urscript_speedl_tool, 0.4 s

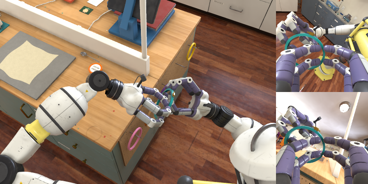R 94 1028 688, -85 -51 16, 39 -39 84, 8, tips 30 -15 211, 29 18 211, -29 17 211, -29 -18 211. L 85 1032 571, 85 51 -16, 8 -43 -90, 7, tips 29 17 210, 29 -15 211, -29 -17 211, -29 17 211. Camera 2016, -3 83 55, 100 4 0

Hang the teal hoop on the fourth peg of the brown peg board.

speedl(in_tool([0.000, 0.000, 0.000, -0.01, 0.01, 0.01]), a=5) # right
rq_move(255) # right
set_thumb([0.000, 0.017, -0.008]) # right
set_index([0.000, -0.023, -0.010]) # right
set_middle([0.000, -0.024, -0.014]) # right
set_ring([0.000, 0.021, -0.012]) # right
speedl(in_tool([0.000, 0.000, 0.000, 0.00, 0.00, 0.00]), a=5) # left
rq_move(255) # left
set_thumb([0.000, 0.015, 0.005]) # left
set_index([0.000, -0.030, 0.020]) # left
set_middle([0.000, -0.031, 0.020]) # left
set_ring([0.000, 0.030, 0.017]) # left
